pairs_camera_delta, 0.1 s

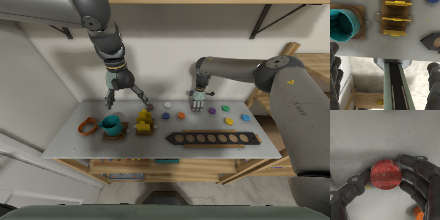R 210 -26 768, 0 68 73, 0 73 -68, 44, tips 0 -30 144, 23 30 146, 0 31 147, -23 30 146. L -149 -31 451, 0 68 74, 100 0 0, 126, tips 0 76 145, 23 -74 147, 0 -74 147, -23 -74 147. Base. Camera 567, 0 -68 -74

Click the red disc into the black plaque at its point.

R: position x=+0 y=+0 z=+0 grip=-16 thumb thumb_x=+0 thumb_y=+15 thumb_z=-4 index index_x=+0 index_y=-6 index_z=-1 middle middle_x=+0 middle_y=-9 middle_z=-1 ring ring_x=+0 ring_y=-6 ring_z=-1 | L: position x=+0 y=+0 z=+0 | base forward=+0 left=+0 turn_left=+0.0
